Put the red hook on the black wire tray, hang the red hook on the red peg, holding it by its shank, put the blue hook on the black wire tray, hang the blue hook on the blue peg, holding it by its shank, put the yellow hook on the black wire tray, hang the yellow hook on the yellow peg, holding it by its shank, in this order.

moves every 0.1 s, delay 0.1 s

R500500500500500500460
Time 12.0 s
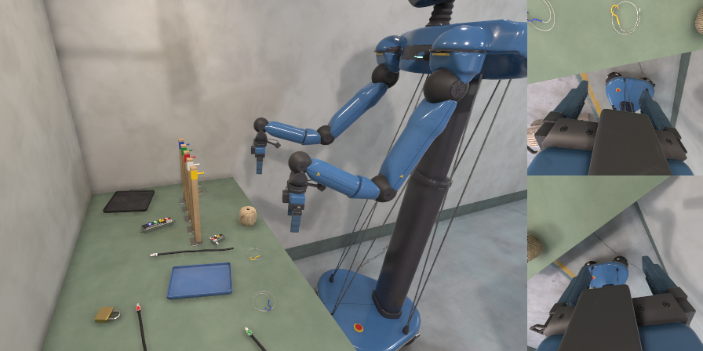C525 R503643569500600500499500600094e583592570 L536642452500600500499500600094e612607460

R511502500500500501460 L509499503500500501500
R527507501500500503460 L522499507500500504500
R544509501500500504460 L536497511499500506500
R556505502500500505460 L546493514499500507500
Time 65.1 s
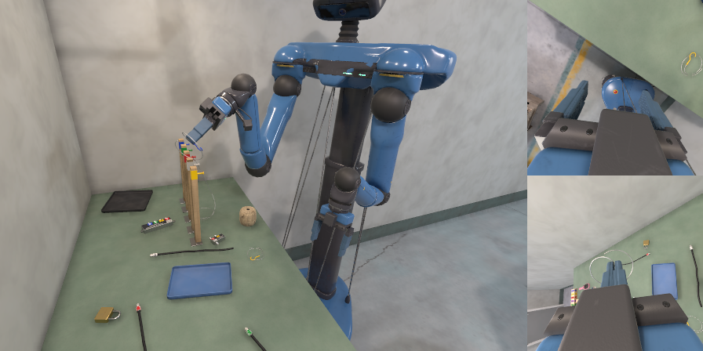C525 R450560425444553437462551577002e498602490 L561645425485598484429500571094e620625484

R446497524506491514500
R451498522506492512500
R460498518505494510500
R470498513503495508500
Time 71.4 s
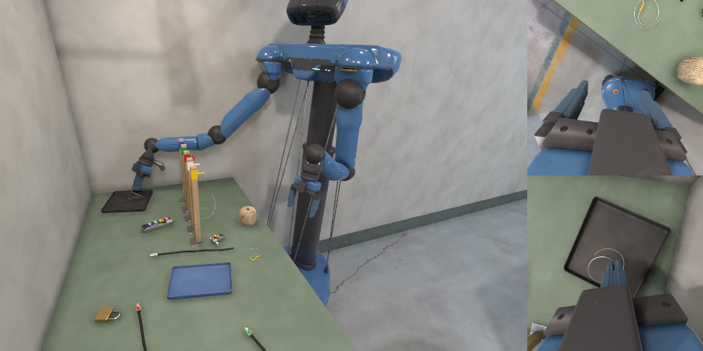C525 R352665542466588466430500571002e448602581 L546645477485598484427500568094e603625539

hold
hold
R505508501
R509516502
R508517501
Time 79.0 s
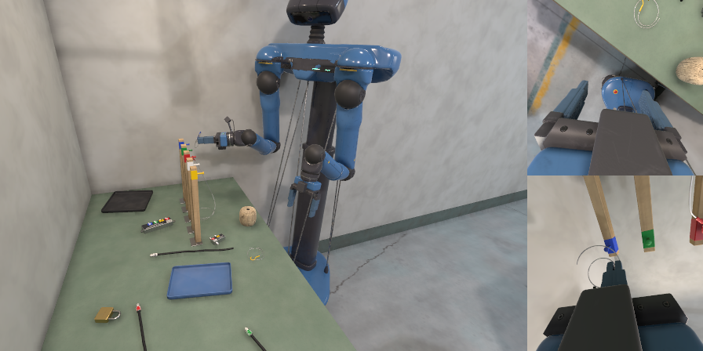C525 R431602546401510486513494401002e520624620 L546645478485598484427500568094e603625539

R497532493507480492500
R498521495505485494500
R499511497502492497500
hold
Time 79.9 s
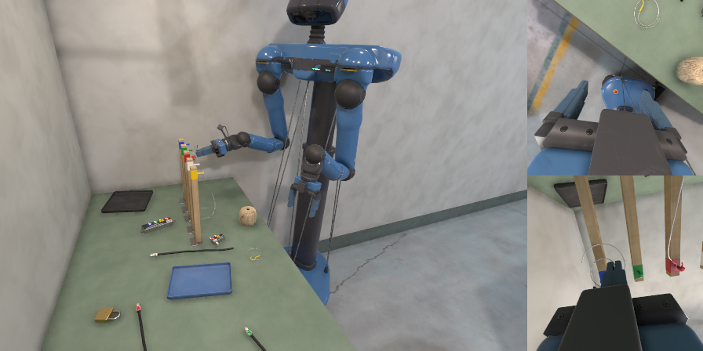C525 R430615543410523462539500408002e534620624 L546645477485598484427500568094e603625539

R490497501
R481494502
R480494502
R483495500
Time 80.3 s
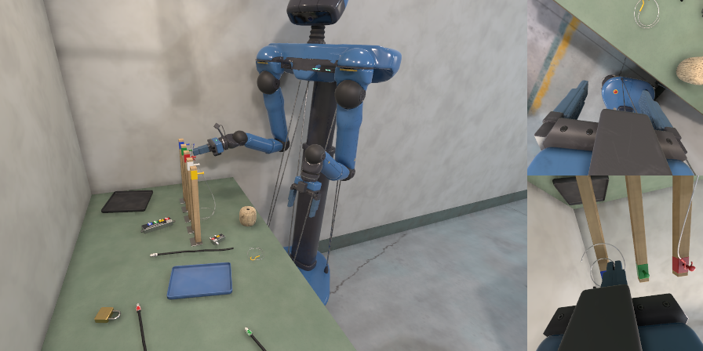C525 R424613544410523462539500408002e533622618 L546645477485598484427500568094e603625539

R486497499
R489499498
R492499500
R494500503
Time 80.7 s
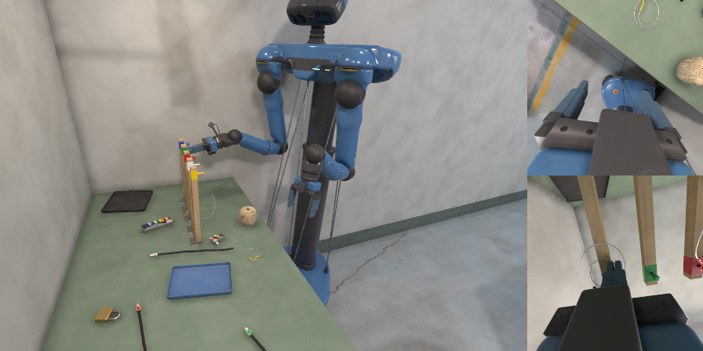C525 R418612544410523462539500408002e531624613 L546645477485598484427500568094e603625539

R495500505
R496501506
R497502507
R496504507
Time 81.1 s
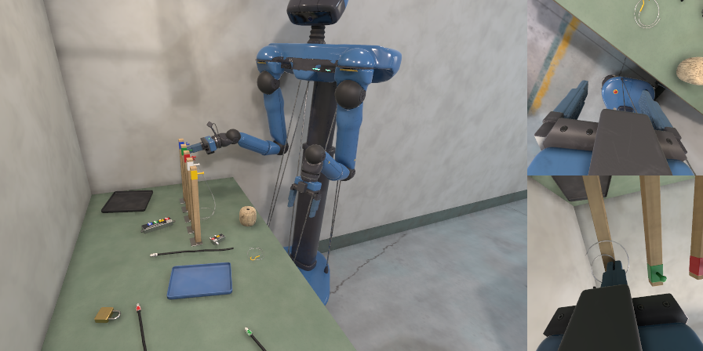C525 R417613546411522461540500408002e532624612 L546645477485598484427500568094e603625539

R497506505
R498506502
R499505501
hold
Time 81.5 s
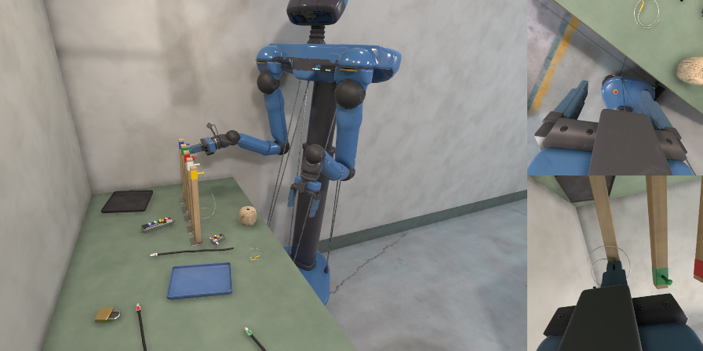C525 R416615547410522462539500408002e533623612 L546645477485598484427500568094e603625539

hold
hold
hold
R499500500500500500516
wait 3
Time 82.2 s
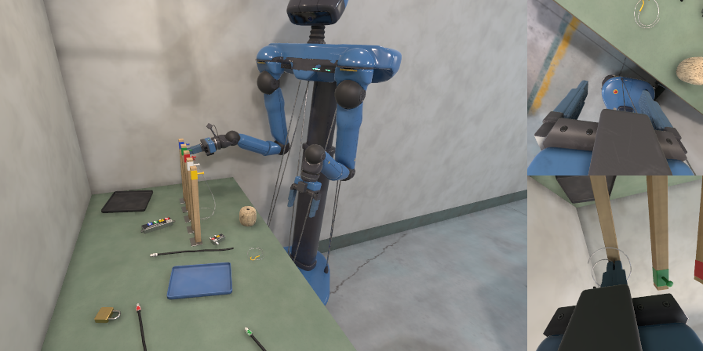C525 R416615547410522462539500408002e533623612 L546645477485598484427500568094e603625539

hold
R500499500
R501499500
R505501502
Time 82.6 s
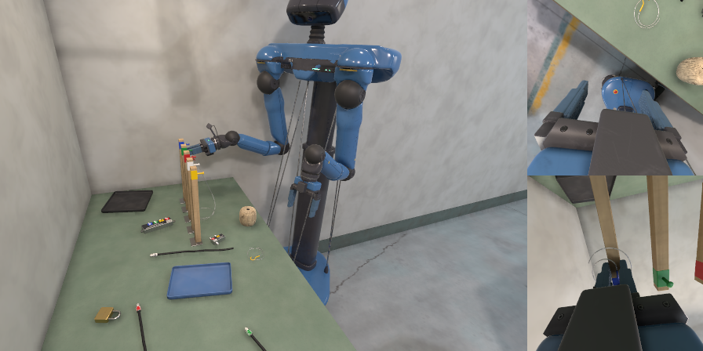C525 R416615547410522462539500408018e533623612 L546645477485598484427500568094e603625539

R510503504
R514503506
R517504507501501500496
R521504508504505499500
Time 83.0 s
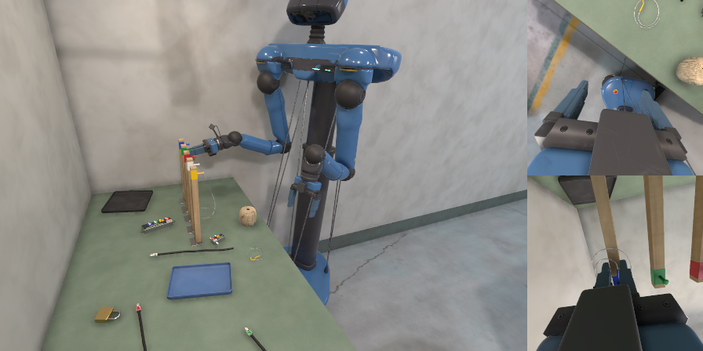C525 R420616549410523462539500408018e537622615 L546645477485598484427500568094e603625539

R525503508506509497500
R527501504506511497500
R527500495507511496500
R527499488508512495500
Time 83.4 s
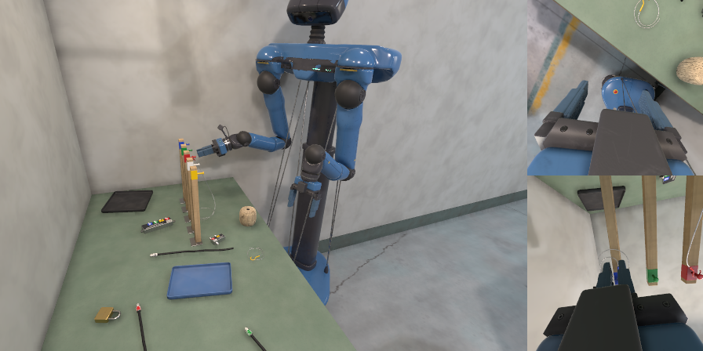C525 R432617551407529476527507404014e530620628 L546645477485598484427500568094e603625539

R529499483507511494500
R537505473507508490500
R543512461507504487500
R542515452506500485500
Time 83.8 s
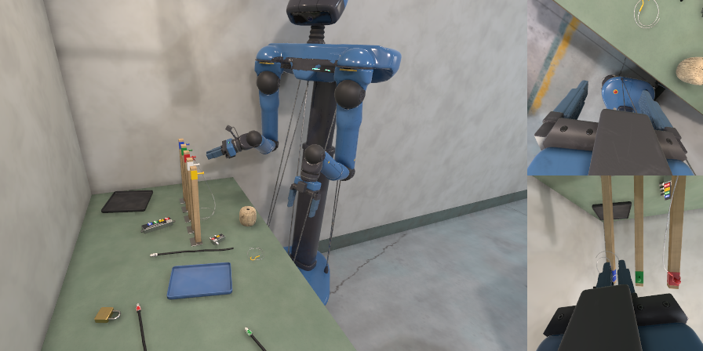C525 R446618541409541492515514402014e513626615 L546645477485598484427500568094e603625539

R538516446504498484500
R536517444503496484500
R536518443503494484500
R536517444502493483500
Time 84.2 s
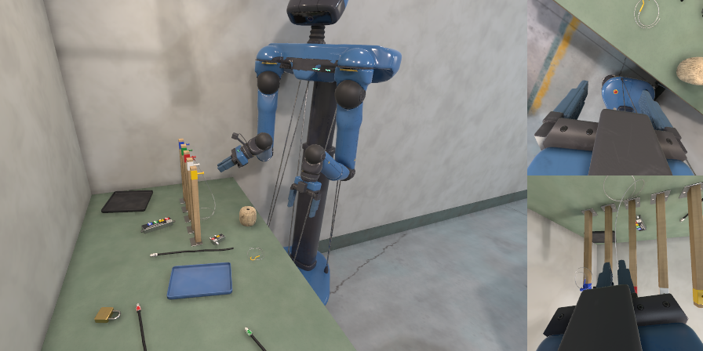C525 R460625521419558492520515403014e510628596 L546645477485598484427500568094e603625539

R536516444502493483500
R537516444503493483500
R537516444503492482500
R538516444503493482500
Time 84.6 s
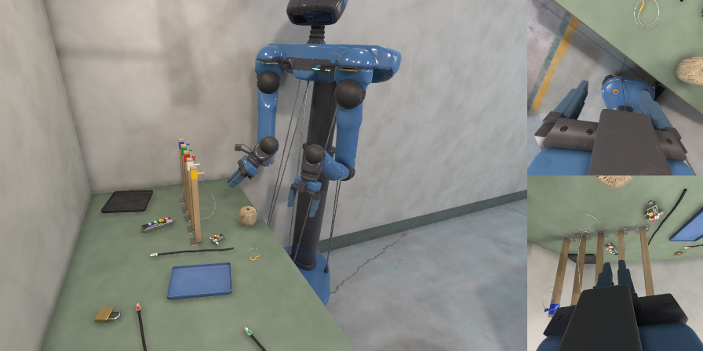C525 R477633494438578488534512407014e511623569 L546645477485598484427500568094e603625539

R538516445504494482500
R538516446505494481500
R537517446506494481500
R535524449506495481500
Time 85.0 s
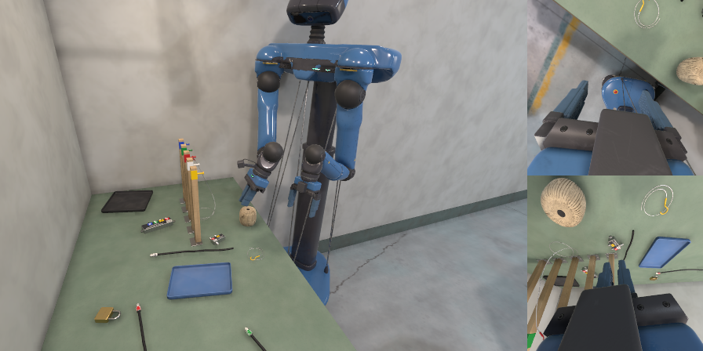C525 R491639473458590488542508410014e512617553 L546645477485598484427500568094e603625539

R533532455506495481500
R526539466506496481500
R519542477505496483500
R511538488504497486500
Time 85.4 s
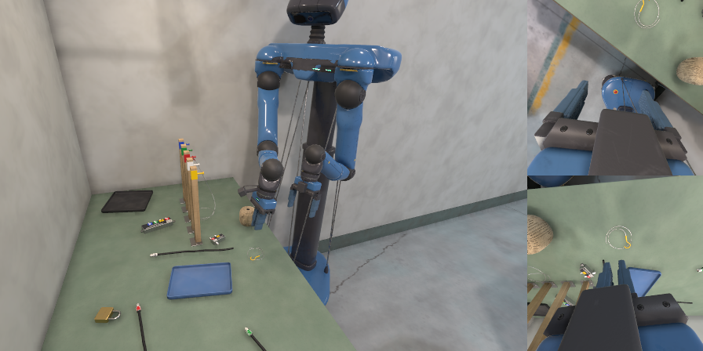C525 R505656452487599497550504414014e511601533 L546645477485598484427500568094e603625539

R505530495502498489500
R502516498500499493500
R501505499
hold
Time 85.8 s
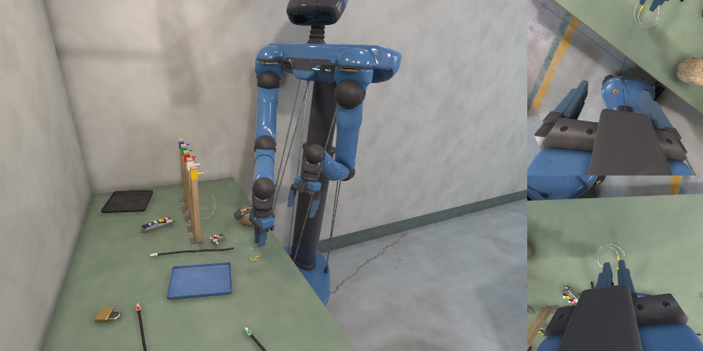C525 R507667450500600500552500415014e509598530 L546645477485598484427500568094e603625539

R500500500500500500500
hold
hold
R501511499
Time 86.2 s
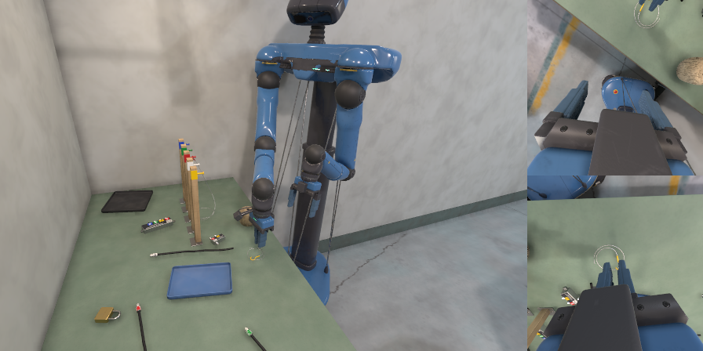C525 R507667450500600500552500415014e509598529 L546645477485598484427500568094e603625539

R501523498
R501524498
R501519498
R501514499
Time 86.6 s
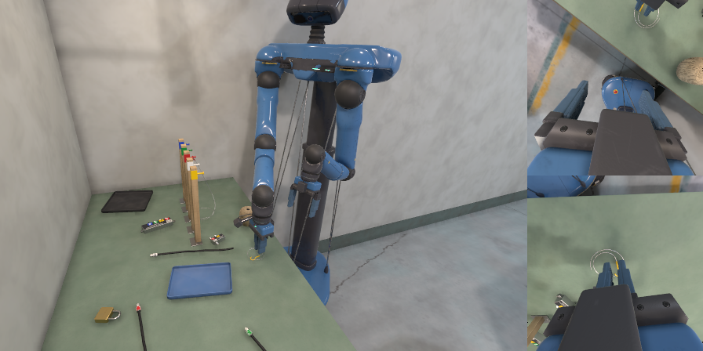C525 R508674450500600500552500415014e509594527 L546645477485598484427500568094e603625539

R500511500
R500507500
R500503500
hold
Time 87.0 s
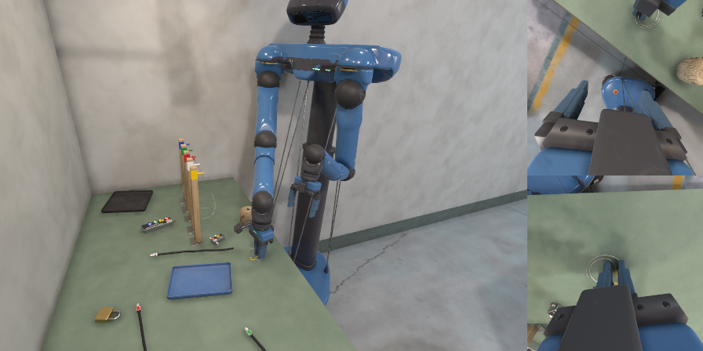C525 R508680449500600500553500415014e509590523 L546645477485598484427500568094e603625539

hold
R500501500500500500486
hold
hold
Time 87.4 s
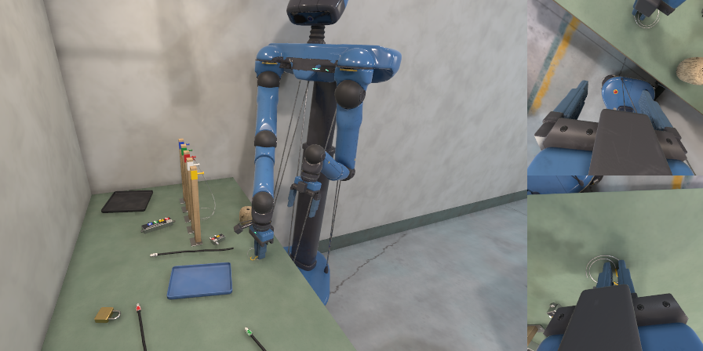C525 R508680449500600500553500415014e509590523 L546645477485598484427500568094e603625539

hold
hold
hold
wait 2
R500489500499502499500
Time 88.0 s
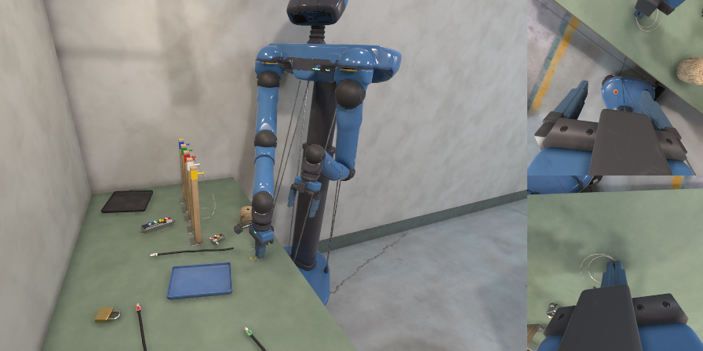C525 R508680449500600500553500415002e509590523 L546645477485598484427500568094e603625539

R500478499498505497500
R501472499497506496500
R501463499495507496500
R502453499493509495500
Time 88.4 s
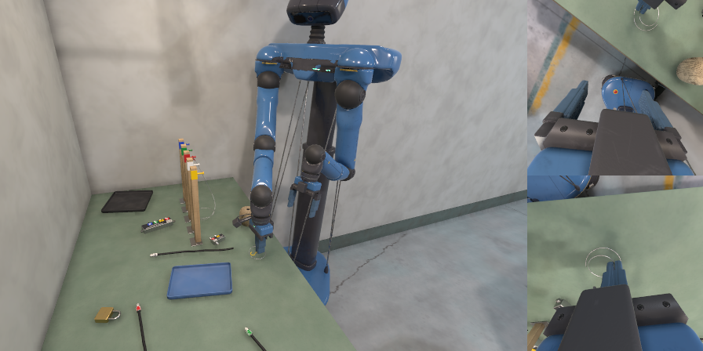C525 R508670449504600496546494411002e508600532 L546645477485598484427500568094e603625539

R502445498492511493500
R502439497491512492500
R501436497489512492500
R501435497488513492500
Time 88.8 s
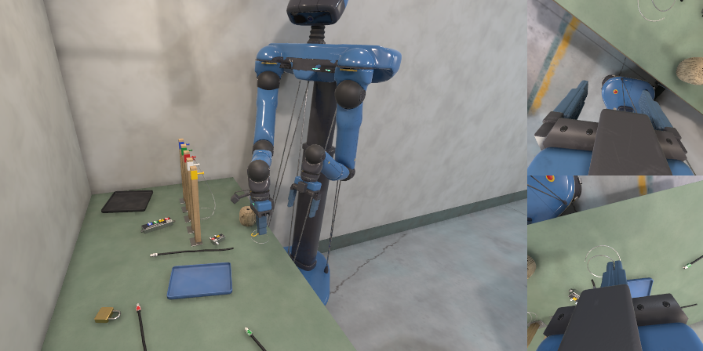C525 R509645448512597480529478407002e506606538 L546645477485598484427500568094e603625539

R501434496488513492500
R501434496488513492500
R500434496488513492500
R500434496487512492500
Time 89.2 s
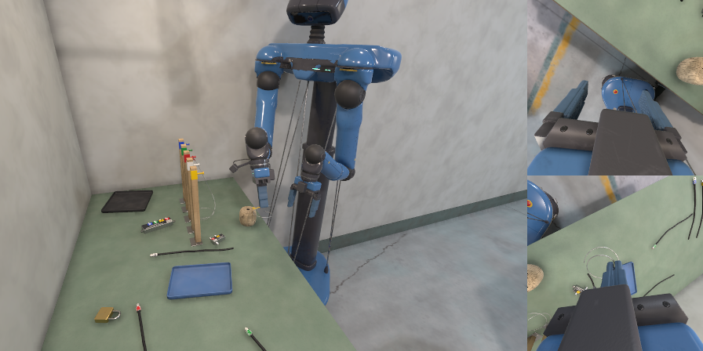C525 R509617446516590459507458410002e505606538 L546645477485598484427500568094e603625539

R498434498487512492500
R494434501487513492500
R486437504487513493500
R477441509487513493500
